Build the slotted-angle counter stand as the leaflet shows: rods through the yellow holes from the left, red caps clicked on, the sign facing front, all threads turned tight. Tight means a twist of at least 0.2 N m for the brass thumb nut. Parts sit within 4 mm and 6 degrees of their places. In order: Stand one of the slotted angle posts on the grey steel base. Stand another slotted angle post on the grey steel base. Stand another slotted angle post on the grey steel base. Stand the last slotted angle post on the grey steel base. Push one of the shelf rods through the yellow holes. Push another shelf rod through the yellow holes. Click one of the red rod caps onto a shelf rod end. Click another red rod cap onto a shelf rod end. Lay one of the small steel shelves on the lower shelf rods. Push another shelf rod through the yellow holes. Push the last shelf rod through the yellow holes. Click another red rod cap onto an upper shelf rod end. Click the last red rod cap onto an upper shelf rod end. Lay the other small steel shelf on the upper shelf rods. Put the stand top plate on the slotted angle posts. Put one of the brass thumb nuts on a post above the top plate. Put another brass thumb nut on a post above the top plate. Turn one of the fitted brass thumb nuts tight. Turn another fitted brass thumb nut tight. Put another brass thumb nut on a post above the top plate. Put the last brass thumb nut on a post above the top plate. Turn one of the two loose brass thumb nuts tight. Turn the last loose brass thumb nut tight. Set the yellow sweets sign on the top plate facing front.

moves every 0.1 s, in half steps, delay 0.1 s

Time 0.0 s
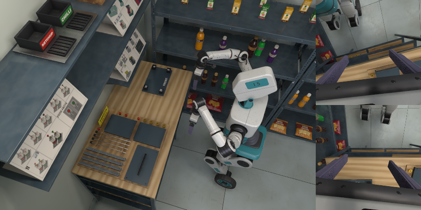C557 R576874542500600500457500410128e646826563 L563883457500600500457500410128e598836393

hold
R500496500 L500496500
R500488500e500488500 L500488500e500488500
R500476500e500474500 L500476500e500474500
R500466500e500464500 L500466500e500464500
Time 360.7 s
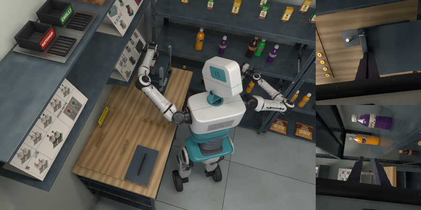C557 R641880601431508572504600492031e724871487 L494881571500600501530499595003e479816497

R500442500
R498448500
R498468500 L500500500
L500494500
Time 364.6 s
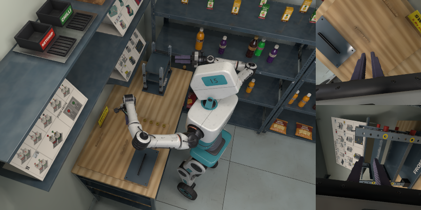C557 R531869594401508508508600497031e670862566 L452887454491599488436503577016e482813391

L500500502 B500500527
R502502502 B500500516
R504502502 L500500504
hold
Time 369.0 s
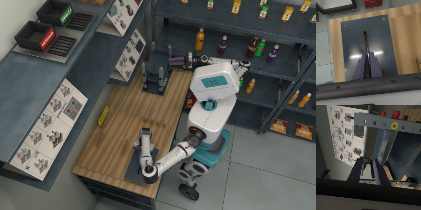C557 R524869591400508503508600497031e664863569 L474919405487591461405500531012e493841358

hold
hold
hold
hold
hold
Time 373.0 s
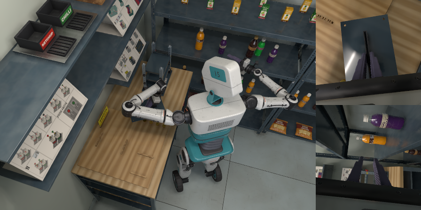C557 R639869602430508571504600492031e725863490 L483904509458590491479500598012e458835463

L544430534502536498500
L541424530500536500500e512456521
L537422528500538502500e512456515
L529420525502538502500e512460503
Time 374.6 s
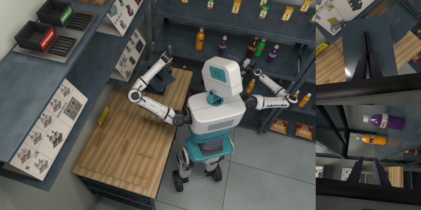C557 R639869602430508571504600492031e725863490 L498845544475591534582501557012e468810469

L505486568498536502500
L503492568500536500500
L501494564500536500500
L500492560500538500500
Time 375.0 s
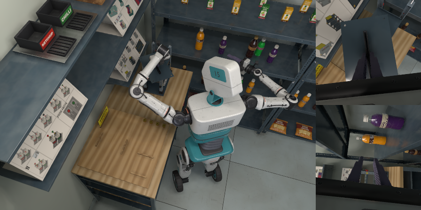C557 R639869602430508571504600492031e725863490 L499843559485591538595502532012e470810476

L500490560502538500500
L501496566502536500500
L502504574502536500500
L505508584502536498500
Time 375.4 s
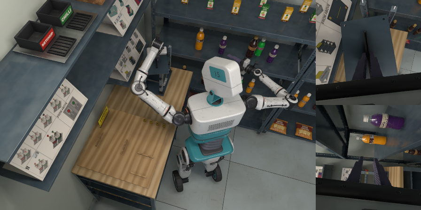C557 R639869602430508571504600492031e725863490 L499843574498592540600501503012e474812485

L507506588504536498500
L511500583504538500500
L514496573504534500500
L511512547502522500500
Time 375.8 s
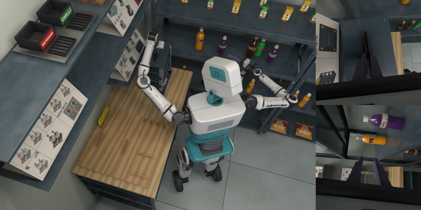C557 R639869602430508571504600492031e726862490 L501844593511591540597499474012e483814499

L504530520
L500522502502502502500
hold
hold
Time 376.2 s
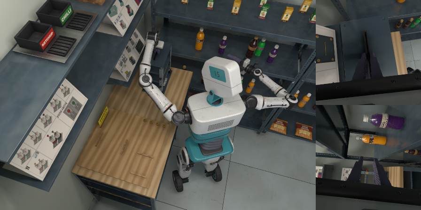C557 R639869602430508571504600492031e725863490 L502849595512591540596501470012e483817500

hold
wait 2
L500496498
L498496498
hold
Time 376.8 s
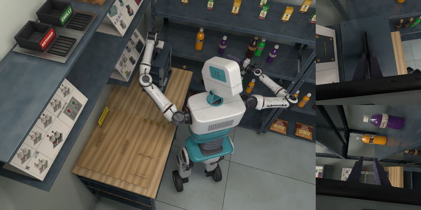C557 R639869602430508571504600492031e725863490 L502849595512591540596501470012e483817500

hold
hold
L500498500
L500502500
L500506500
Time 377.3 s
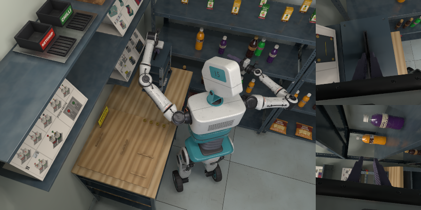C557 R639869602430508571504600492031e725863490 L501849595512591540596500470012e483817500

L500508500
L500510500502500498500
L500510498
L500510498500500500500
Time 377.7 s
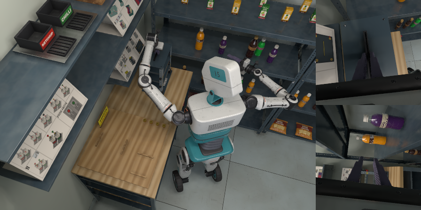C557 R639869602430508571504600492031e725863490 L501852595513591540596500470012e481819499

L500510498
L500512500
L500510500
hold
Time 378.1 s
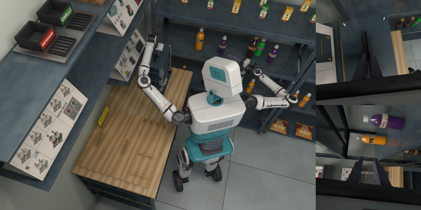C557 R639869602430508571504600492031e725863490 L501855596512591540596500471012e480820499

L500500498
hold
hold
L500502500500500500519
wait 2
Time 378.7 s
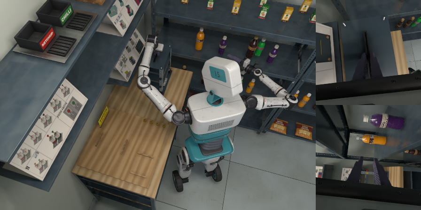C557 R639869602430508571504600492031e725863490 L501855595512591540596500471024e480820499

hold
hold
hold
L502482496
L503446492498500500500
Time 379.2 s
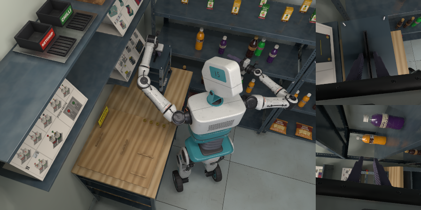C557 R639869602430508571504600492031e725863490 L501854595512591540596500471031e480819499

L510442465491504507514
L520476423484508516500
L523502397478508518500
L522504389476508519500
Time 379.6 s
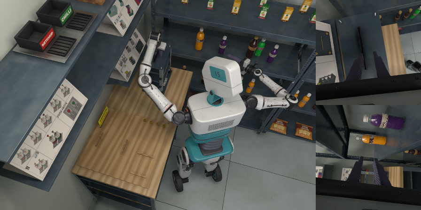C557 R639869602430508571504600492031e725863490 L505847580505595530594506466045e480814495

L521510389476508519500e484482465
L519524391475506515500
L515540394477504512500e480492466
L512554400477504510500e480494464
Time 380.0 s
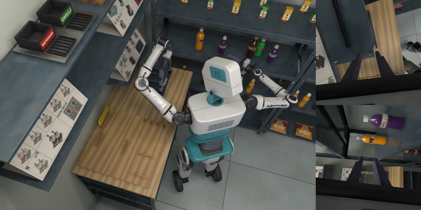C557 R639869602430508571504600492031e725863490 L509852557493599514591512460045e476811487

L510566408477506508500e481504474
L511576416477506508500
L514582422475508509500
L517586428473510509500
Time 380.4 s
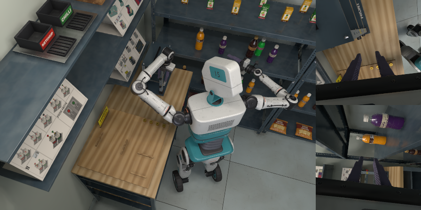C557 R639869602430508571504600492031e725863490 L511868538486599498588511454045e472814483

L517586432469508509500
L515588434467506508500
L515586432466504506500e507524529
L514582426469502507500
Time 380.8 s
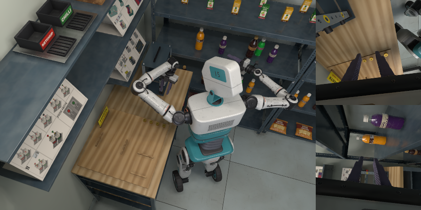C557 R639869602430508571504600492031e725863490 L515887523479595475585505447045e473819489

L512578424471502509500
L510578425471504511500
L508576425473506513500
L508574425475506515500
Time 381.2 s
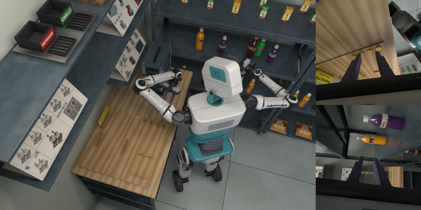C557 R639869602430508571504600492031e725863490 L517905505469584456583501444045e476827498

L510572423475506515500e533542549
L510572423475508515500
L508552441481506512500
L505522471
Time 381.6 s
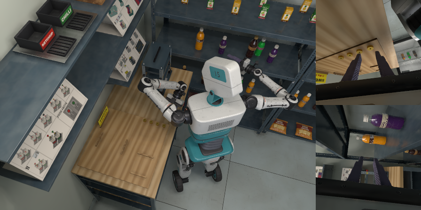C557 R639869602430508571504600492031e725863490 L519920489458571444580500440045e483837508

L499504494500500500500
hold
L500500502
hold
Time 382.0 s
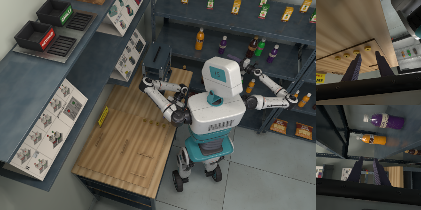C557 R639869602430508571504600492031e725863490 L519920489457571444580500440045e483838508

hold
L502502502
L502502504
hold
hold
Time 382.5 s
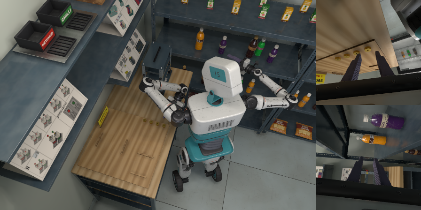C557 R639869602430508571504600492031e725863490 L519920489458571444580500440045e484838508

hold
L488518485
L477534472
L477536470
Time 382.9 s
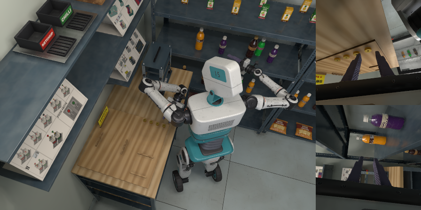C557 R639869602430508571504600492031e725863490 L517924486457571444580500440045e482840507

L481532476
L484528480
L488522481
L493512489
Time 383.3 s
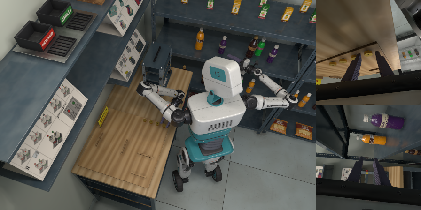C557 R639869602430508571504600492031e725863490 L513930481458571444580500440045e479844505

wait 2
L500500500500500500460
L500500500500500500460
L500500500500500500460
hold
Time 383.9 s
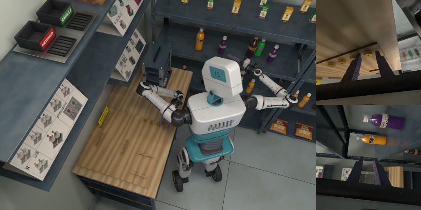C557 R639869602430508571504600492031e725863490 L513931481457571444580500440035e479844504

L500500500500500500475
hold
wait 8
L499466510500504500500
L499432524502510500500
